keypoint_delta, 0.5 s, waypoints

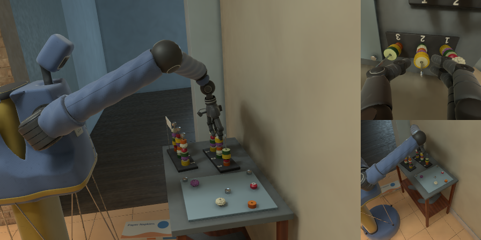R 147 580 1498, 14 99 2, -23 1 97, 48, tips 0 -36 177, 15 34 178, -15 35 178. Base. Camera 736, -3 31 95, 100 9 0

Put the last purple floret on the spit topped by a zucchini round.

R447435464499500495500500505t500500500i500500500m500500500
